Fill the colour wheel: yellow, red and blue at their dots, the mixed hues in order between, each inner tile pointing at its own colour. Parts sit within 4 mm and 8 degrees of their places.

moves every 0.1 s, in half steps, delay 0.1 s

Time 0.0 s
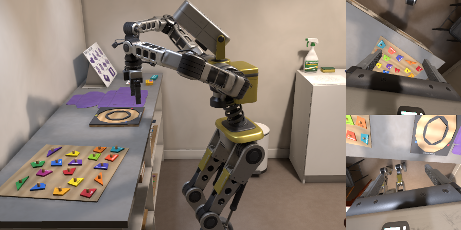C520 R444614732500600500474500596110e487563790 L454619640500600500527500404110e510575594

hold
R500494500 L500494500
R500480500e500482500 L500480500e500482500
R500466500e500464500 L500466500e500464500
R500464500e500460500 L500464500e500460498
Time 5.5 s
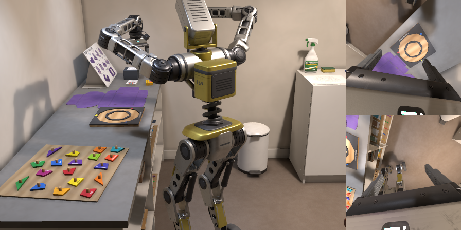C520 R528606817500600500583500556110e597555795 L444611778500600500417500444110e419567711

L488506497500496496500
L478510494503492492500
L471512491503488490500
L465516489503486488500
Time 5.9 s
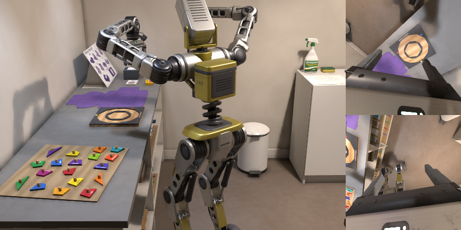C520 R528606817500600500583500556110e597555795 L442613777503600501419503441110e417569709

L457520486503482486500e473534469
L449526481503478484500
L442532475504476482500
L437536468504472482500
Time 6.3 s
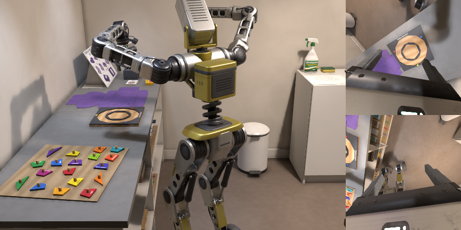C520 R528606817500600500583500556110e597555795 L431618773515599505431514429110e412576702

L431540460502468482500e473548439
L426544451502466480500e476554432
L421550443504462480500
L418554432502460482500
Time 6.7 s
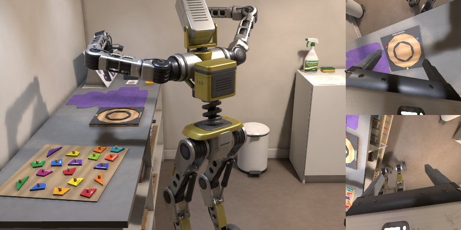C520 R528606817500600500583500556110e597555795 L415627763528595513454525415110e406586688

L419558418499458484500
L418564406499458486500
L419568392497456488500
L425568377495456489500
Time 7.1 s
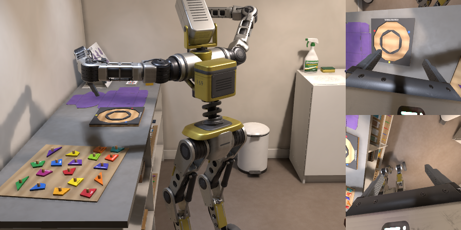C520 R528606817500600500583500556110e597555795 L396641744533591523487529405110e405595668

L432568363495456493500
L439568350492458495500
L449564337490460497500
L459558328488460499500
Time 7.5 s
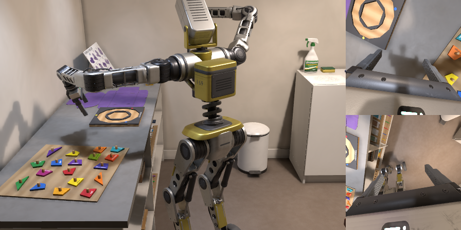C520 R528606817500600500583500556110e597555795 L382656712529591529521524405110e413600645

Re500502500 L474548323486462501500e562488419
L484536322484464505500
L496524323483464507500
L506512326484466505500
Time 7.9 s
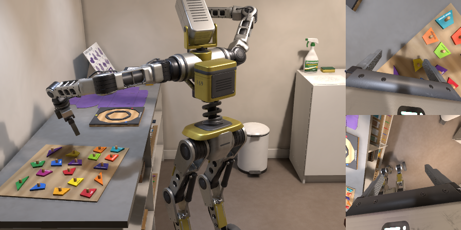C520 R528606817500600500583500556110e597555796 L377665678521594527545516412110e426598627

L515502333481470506500e568460454
L522492343481472506500e564458464
L527484354481474506500e559462471
L530478368483478507500e556464477
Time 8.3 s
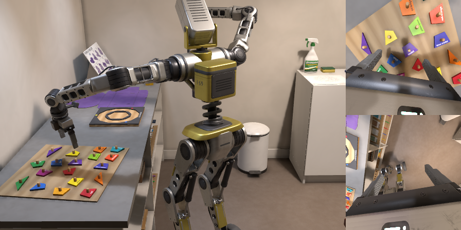C520 R528607817500600500583500556110e597555795 L381665636509598517566507425110e441591616

L531474382483482507500e554466483
L531472398483482507500e547468488
L530474414486484505500e539470493
L526476430490488503500e532474497
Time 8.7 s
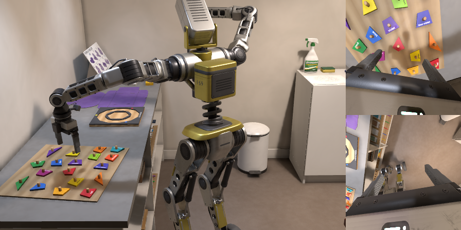C520 R528607817500600500583500556110e597555796 L387659611502600506576502436110e453583612

L521480446492492503500
L515484463494494503500
L510490479496496502500
hold
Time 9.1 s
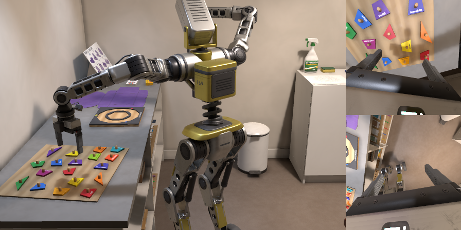C520 R528606817500600500583500556110e597555796 L392655600500600501580500440110e459579611

hold
L500500500
hold
L500502500500500500460
L500516500500500500460
L500538500500500500460
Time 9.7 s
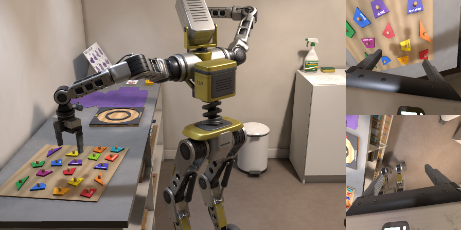C520 R528606817500600500583500556110e597555795 L392655600500600500580500440103e460578611

L500564500500500500460
L498584502500500500460
L498582500500500500486
L500566500
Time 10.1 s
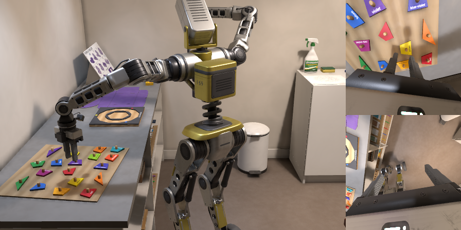C520 R528606817500600500583500556110e597555796 L392666600500600500580500441030e457584611

L500540500
L500518500
L500506500
L502502500
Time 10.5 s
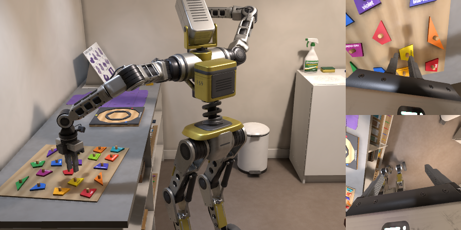C520 R528606817500600500583500556110e597555796 L392678600500600500580500440027e454588611

hold
hold
hold
L505514488
L512528479
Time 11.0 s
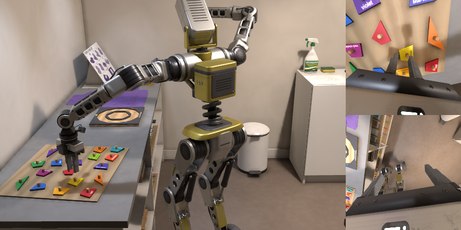C520 R528606817500600500583500556110e597555796 L392679600500600500580500440027e454588611

L510528483
L505520492
L500520496
L500522498498500500500
